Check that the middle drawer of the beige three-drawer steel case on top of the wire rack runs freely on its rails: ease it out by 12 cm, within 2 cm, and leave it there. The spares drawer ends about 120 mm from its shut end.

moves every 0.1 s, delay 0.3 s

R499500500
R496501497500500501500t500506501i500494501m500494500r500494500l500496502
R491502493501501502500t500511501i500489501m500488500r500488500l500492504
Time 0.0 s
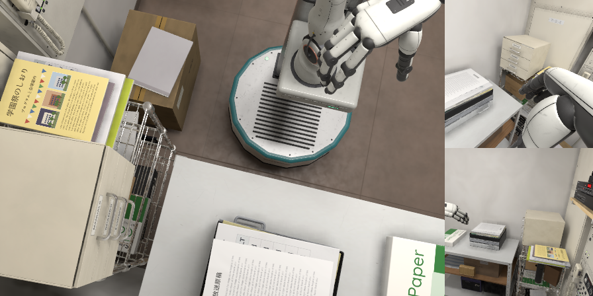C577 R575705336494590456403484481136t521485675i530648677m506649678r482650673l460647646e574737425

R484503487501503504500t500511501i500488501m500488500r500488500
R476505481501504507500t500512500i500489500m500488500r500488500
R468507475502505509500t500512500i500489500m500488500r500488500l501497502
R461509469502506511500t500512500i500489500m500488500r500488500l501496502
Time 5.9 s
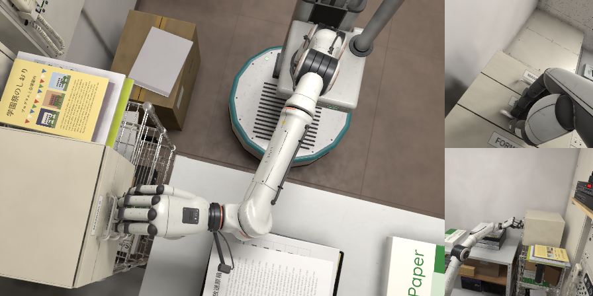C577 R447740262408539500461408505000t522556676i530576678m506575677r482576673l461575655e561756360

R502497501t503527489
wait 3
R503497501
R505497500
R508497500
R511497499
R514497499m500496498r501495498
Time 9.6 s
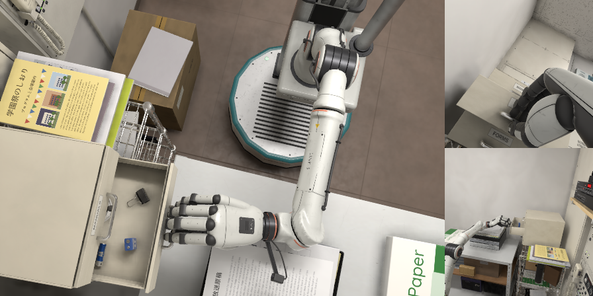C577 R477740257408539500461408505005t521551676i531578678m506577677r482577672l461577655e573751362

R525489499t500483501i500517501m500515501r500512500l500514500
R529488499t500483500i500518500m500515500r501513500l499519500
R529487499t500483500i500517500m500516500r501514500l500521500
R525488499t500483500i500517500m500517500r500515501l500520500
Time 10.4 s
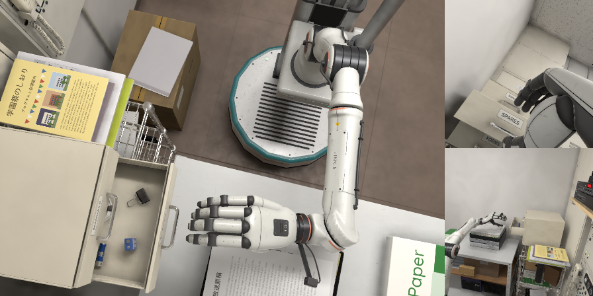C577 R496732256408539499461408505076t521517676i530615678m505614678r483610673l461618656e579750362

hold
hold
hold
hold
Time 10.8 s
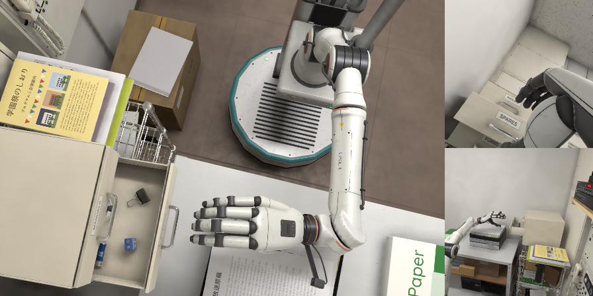C577 R497731256408539500461408505087t521512676i530620678m505620678r482621673l461624655e580751362

R499500502
R498500502
hold
hold
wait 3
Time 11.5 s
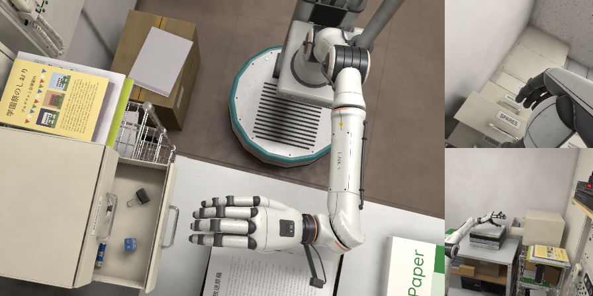C577 R496731256408539500461408505087t521512676i530620678m505620678r482621673l461624655e579751362

hold
hold
hold
hold
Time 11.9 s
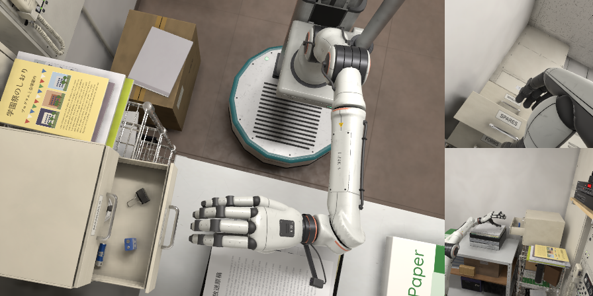C577 R496731256408539500461408505087t521512676i530620678m505620678r482621673l461624655e579751362

hold
hold
hold
hold
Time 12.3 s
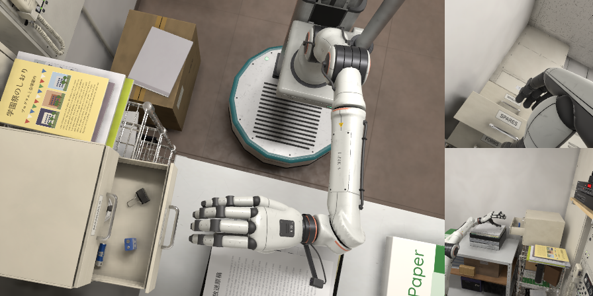C577 R496731256408539500461408505087t521512676i530620678m505620678r482621673l461624655e579751362

done
